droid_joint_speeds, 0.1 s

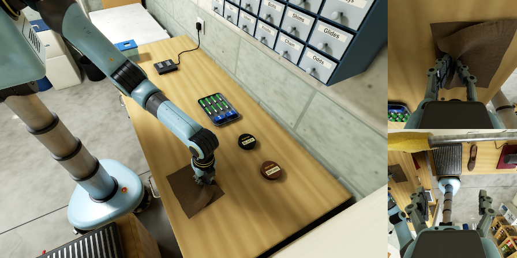R joints 110 -13 3 5 -113 14, 621 -95 1419, 0 0 -100, 0 -100 0, 104. L joints 38 26 42 20 -83 -16, 523 509 891, 0 1 -100, 5 -100 -1, 10. Torso joints 609. Camera 810 357 1568, -59 26 -76, 43 90 -3

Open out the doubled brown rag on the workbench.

[-0.05, 0.00, 0.09, -0.01, -0.05, 0.01, 0.00, -0.03, -0.02, 0.06, -0.01, -0.02, 0.03, 0.95, 0.000]
